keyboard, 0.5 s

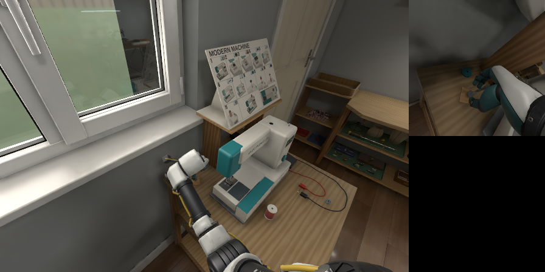R -18 639 554, 1 100 5, 17 -5 98, 31, tips 15 24 124, 24 70 125, 6 70 125, -10 40 66, -21 39 60. Base. Head -33 34. Camera 1415, 2 61 79, 100 -4 0

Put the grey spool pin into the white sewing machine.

> a1 f10
